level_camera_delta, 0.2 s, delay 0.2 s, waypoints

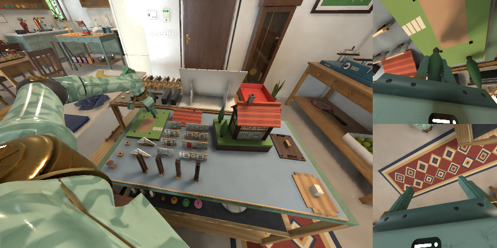R 477 296 -273, 1 100 0, 35 0 94, 110. L -193 435 596, 25 94 23, -70 1 71, 28. Base. Head 39 42. Camera 540, 0 67 74, 100 0 0

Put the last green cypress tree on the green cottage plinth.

R500500500501500501500 L527499554501439500490 B500500500 E498500
